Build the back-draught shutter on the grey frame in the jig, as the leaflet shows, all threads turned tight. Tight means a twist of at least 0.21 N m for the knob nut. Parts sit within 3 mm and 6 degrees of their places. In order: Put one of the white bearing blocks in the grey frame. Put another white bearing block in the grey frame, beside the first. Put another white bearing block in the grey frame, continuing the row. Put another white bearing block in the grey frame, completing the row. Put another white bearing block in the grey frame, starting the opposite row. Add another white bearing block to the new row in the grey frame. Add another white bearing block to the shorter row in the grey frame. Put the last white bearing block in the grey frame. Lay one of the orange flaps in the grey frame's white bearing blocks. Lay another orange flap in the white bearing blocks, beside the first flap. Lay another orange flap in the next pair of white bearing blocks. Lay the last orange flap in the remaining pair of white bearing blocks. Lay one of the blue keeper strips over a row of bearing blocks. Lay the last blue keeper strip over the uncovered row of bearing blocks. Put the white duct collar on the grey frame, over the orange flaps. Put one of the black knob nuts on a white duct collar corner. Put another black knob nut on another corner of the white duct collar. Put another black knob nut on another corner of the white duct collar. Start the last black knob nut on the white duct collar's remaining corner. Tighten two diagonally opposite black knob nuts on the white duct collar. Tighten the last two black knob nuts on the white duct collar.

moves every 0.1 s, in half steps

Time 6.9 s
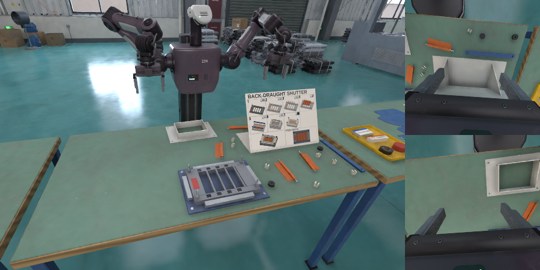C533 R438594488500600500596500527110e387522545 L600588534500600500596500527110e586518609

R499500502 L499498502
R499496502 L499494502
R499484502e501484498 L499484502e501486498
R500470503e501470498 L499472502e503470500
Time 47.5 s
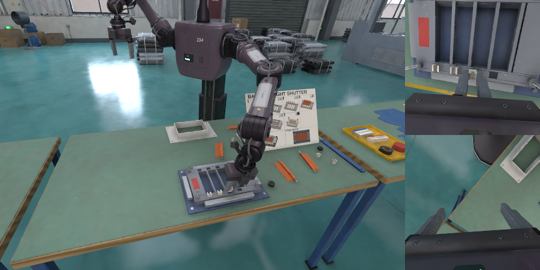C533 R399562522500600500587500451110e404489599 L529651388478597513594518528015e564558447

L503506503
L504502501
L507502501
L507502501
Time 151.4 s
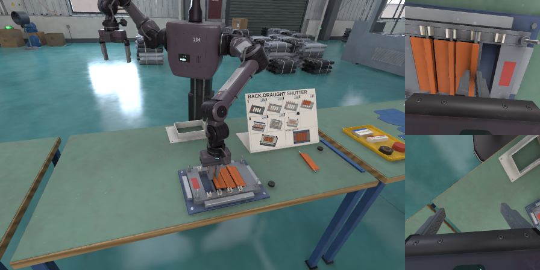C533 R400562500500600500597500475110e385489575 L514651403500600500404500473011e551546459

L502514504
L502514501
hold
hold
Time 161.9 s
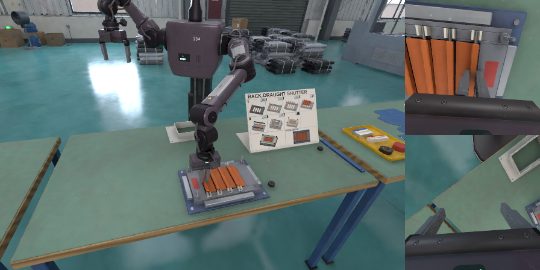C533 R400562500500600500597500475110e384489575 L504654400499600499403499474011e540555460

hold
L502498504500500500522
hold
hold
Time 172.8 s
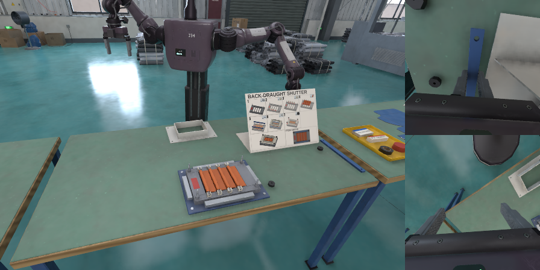C533 R391562531500600500597500475110e376489606 L621652534488599496529500404019e604535589

L397472475501500496500e494496513
L397474475503500497500e498502509
L397474475501500498500e501506498
L397476475500502497500e505508488
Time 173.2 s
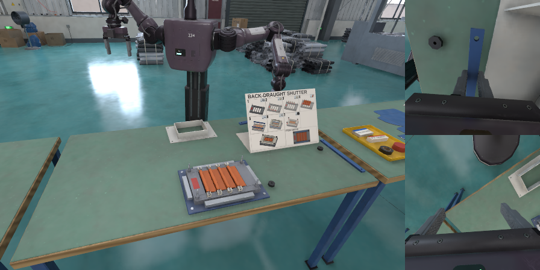C533 R391562531500600500597500475110e376488606 L598647528492600498529500404019e604535591

L396476474501502496500e511512472
L396478474501502496500
L397478472501502496500
L397478472501500496500
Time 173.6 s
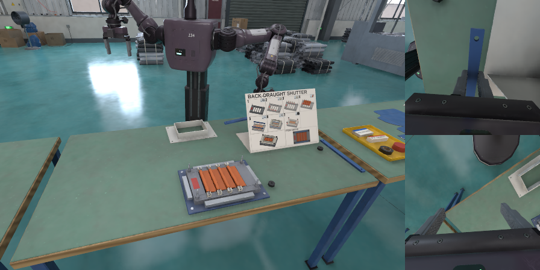C533 R391562531500600500597500475110e376488606 L575642522496600498528500404019e607537581

L399476471503500497500
L398474468503500497500
L399474463501500496500
L402474460501500496500
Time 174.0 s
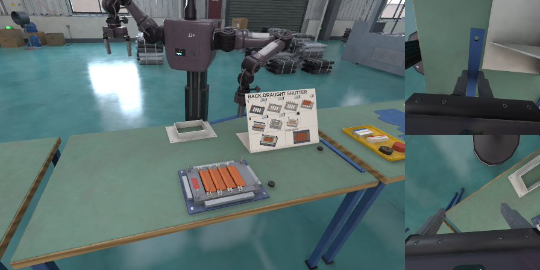C533 R391562531500600500597500475110e376488606 L553637514499600500527500404019e608543556

L405472457
L406472453
L411470444e446504379
L419466435e438486391
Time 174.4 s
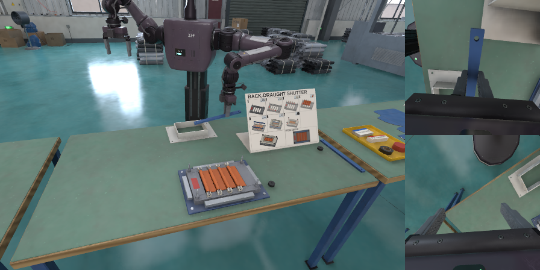C533 R391562531500600500597500475110e376489606 L532631503500600500528500404019e599547528

Re501498496 L439462424499498502500e443468416
L462462415499496502500e452456443
L497464408499496502500e466452468
L530468407499496502500e479454487
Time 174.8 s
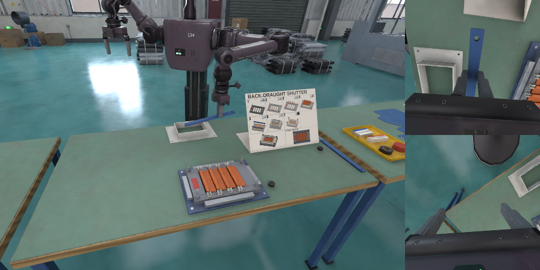C533 R391562531500600500597500475110e376489606 L524623484500600500530500405019e589538514

L551472410499494502500e490458499
L563476414497494500500e492460501
L569480420498492499500e493474499
L574484426500492500500
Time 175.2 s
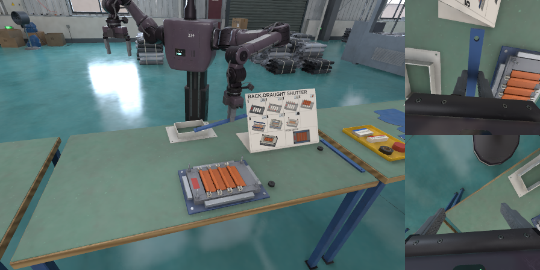C533 R391562531500600500597500475110e376489606 L537618464500600500534500406019e587530515

L584494443500490500500
L589510461498490499500
L578542483498488499500
L558566500498488499500
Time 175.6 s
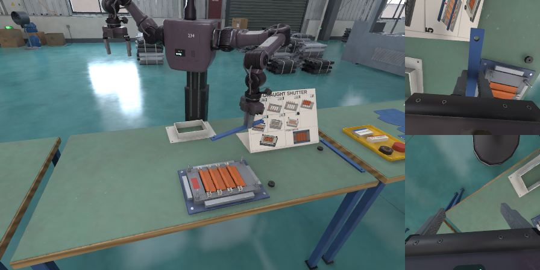C533 R391562531500600500597500475110e376489607 L555621455500600501542501409019e590533517

L531562503497490500500
L510544503499494502500
L499520502
L497504503
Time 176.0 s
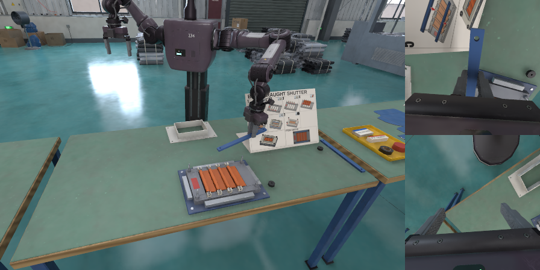C533 R391562531500600500597500475110e376489606 L560632455499600500546500411019e591536517

hold
hold
hold
L499498502500498500500
